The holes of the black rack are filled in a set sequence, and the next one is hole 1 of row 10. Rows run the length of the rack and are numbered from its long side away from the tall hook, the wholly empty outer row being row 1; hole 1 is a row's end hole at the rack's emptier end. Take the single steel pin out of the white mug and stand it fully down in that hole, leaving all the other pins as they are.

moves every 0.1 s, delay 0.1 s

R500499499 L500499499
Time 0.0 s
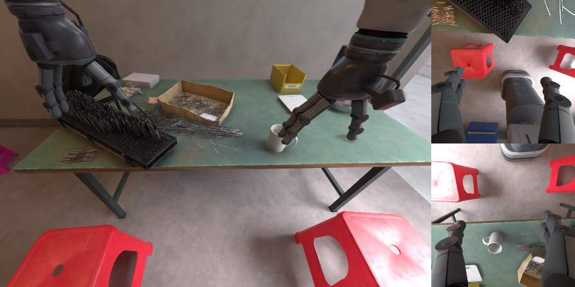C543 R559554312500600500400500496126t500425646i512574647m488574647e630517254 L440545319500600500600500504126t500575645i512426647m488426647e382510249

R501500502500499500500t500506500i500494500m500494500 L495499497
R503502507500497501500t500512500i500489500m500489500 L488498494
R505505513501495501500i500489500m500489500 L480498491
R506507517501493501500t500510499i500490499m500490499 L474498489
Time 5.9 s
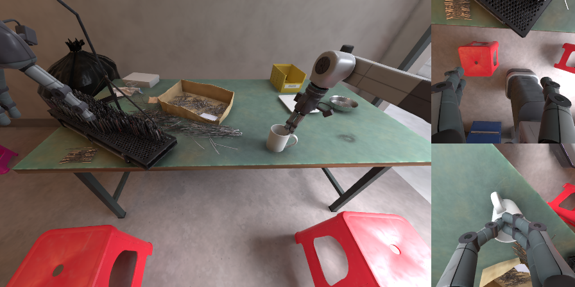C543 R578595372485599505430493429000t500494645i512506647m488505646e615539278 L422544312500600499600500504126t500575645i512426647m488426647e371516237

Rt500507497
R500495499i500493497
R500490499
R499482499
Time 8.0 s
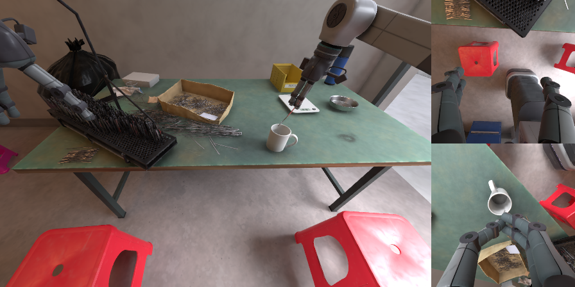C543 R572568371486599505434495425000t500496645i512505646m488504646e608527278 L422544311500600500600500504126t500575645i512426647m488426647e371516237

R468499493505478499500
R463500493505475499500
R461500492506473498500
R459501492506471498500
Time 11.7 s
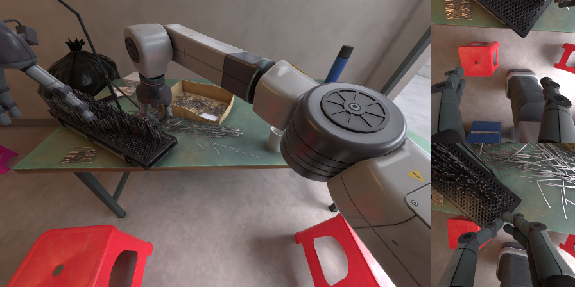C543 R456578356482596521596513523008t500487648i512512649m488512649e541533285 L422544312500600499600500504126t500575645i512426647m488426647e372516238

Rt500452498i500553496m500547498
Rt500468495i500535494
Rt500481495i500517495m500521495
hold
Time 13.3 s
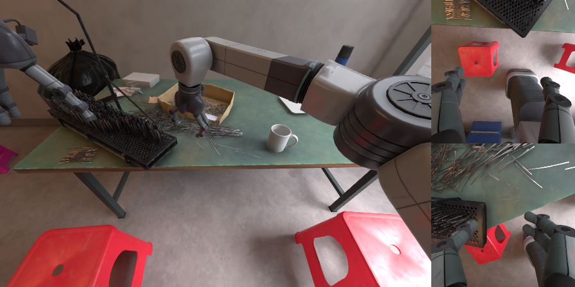C543 R483586356487598515589518458075t500448646i512541643m488539641e564532290 L422544312500600500600500504126t500575645i512426647m488426647e372516237

R539509500494528501500t500509495i500489490m500489492
R539510500494528501500t500510492i500489495m500490497
R540510500495527501500t500510488i500490498m500491499
R540510500495527500500t500512488i500488500m500488500
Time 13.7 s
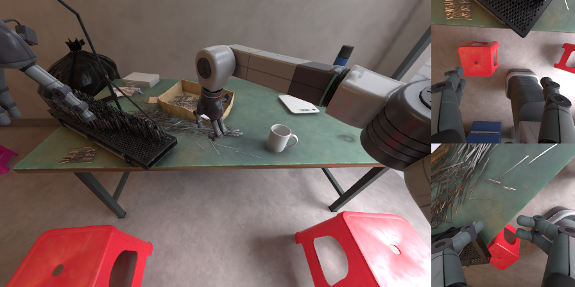C543 R497590357490599511568515428053t500458642i512528631m488527631e576533290 L422544312500600500600500504126t500575645i512426647m488426647e372516237

R539510500495528500500t500510492i500495500m500495500
R540510500495528500500t500508496i500495500m500494500
R540510500495528499500t500506499i500496500
R539510499495528499500t500505500
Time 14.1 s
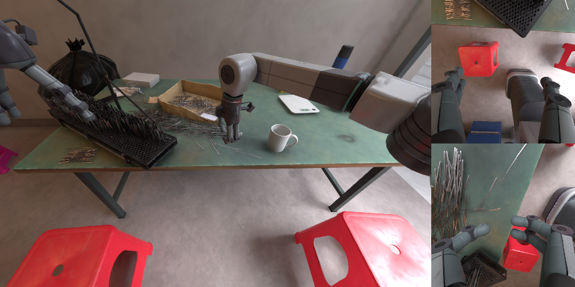C543 R515595357494600507530508405029t500472630i512519631m488518631e587535289 L422544312500600500600500504126t500575645i512426647m488426647e372516237

R540510499496528499500t500508500e516503497
R542510500496528498500e516501495
R542510500497528498500t500506500
R542514500497525498500t500505500
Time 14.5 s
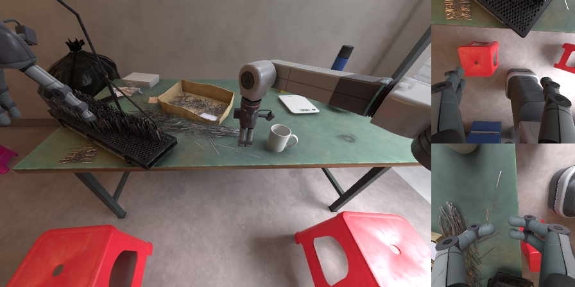C543 R531600358498600502490502400019t500479630i512516631m488516631e595535286 L422544312500600500600500504126t500575645i512426647m488426647e372516237

R541521500498518499500t500501499i500498499m500498499
R534526500499511499500t500501500i500500499m500499500
R520529499t500501500
R508525499500501500500i500501500
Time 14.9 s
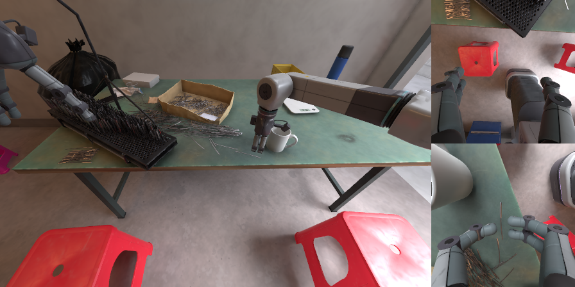C543 R546610358500600500467500406016t500482630i512515630m488515631e603538284 L422544312500600499600500504126t500575645i512426647m488426647e371516237

R502519499
R500511499
L500498498
hold
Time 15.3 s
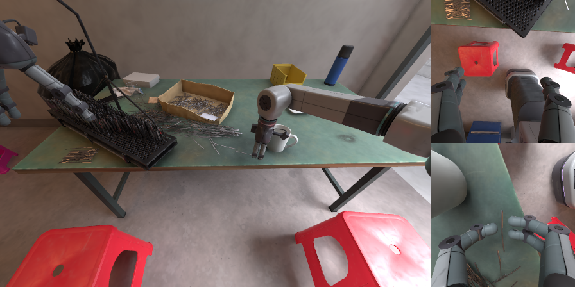C543 R547617358500600500467500406015t500483630i512516630m488515631e605542284 L422544312500600499600500504126t500575645i512426647m488426647e372516237

hold
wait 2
R501502499
R501506499
R502509499
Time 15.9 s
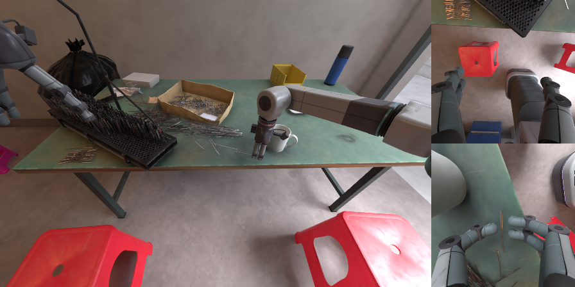C543 R547618358500600500467500406015t500483630i512516630m488515631e604542284 L422544312500600500600500504126t500575645i512426647m488426647e371516237

R502510500
R502508500
R501508499
R500505498
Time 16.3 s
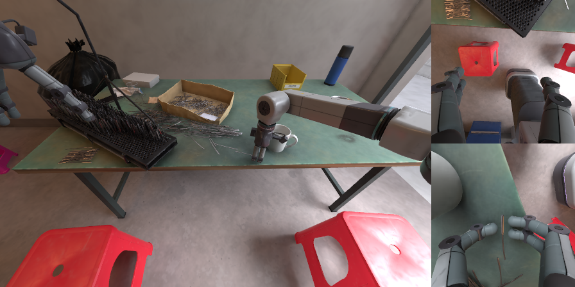C543 R547622358500600500467500406015t500483630i512516630m488515631e604544284 L422544312500600499600500504126t500575645i512426647m488426647e371516237

R500503498
R500501499
hold
Rm500501500
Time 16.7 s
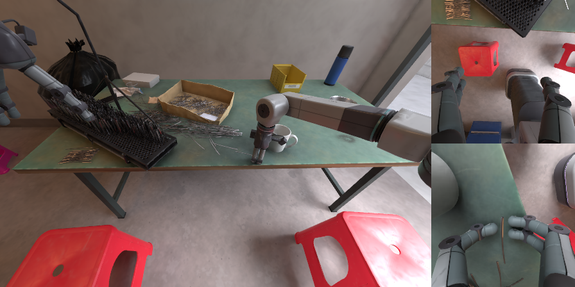C543 R547624358500600500467500406015t500483630i512516630m488515631e604545284 L422544312500600500600500504126t500575645i512426647m488426647e371516237

hold
Rt500503500i500498500m500497500
R501500499t500505500i500496500m500495500
R501499499
Rt500504500i500496500m500495500 L501498499
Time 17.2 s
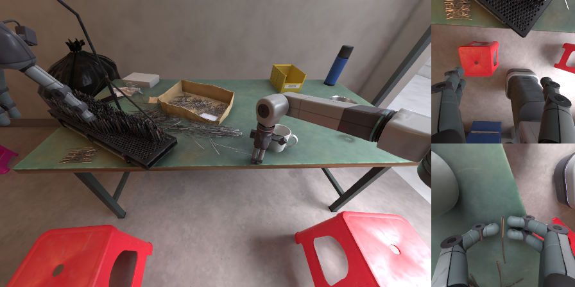C543 R547624359500600500467500405009t500487629i512513630m488512630e604545285 L422545312500600499600500504126t500575645i512426647m488426647e371516237

Rt500503500i500496500m500495500
Rt500503500i500496500
Rt500503500i500496500m500496500
Rt500503500i500496500m500496500
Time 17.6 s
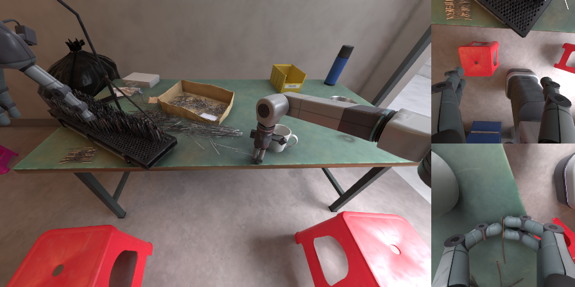C543 R548624358500600500467500405001t500490629i512509630m488507630e604545284 L422544312500600500600500504126t500575645i512426647m488426647e371516237

Rt500499500i500496500m500500501
Rt500500499i500500499m500499499
Rt500502498i500500499m500498498
Rt500503498
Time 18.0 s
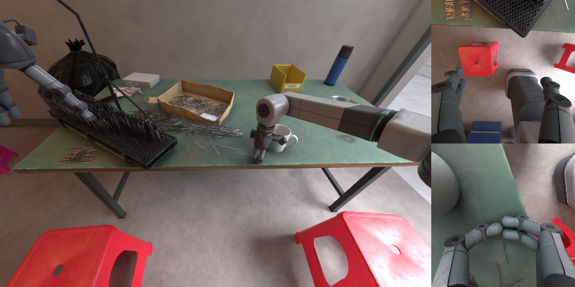C543 R548624358500600500467500406000t500490629i512507630m488507630e604545285 L422544312500600500600500504126t500575645i512426647m488426647e372516237

Ri500499499
hold
Rm500497499
R500495498
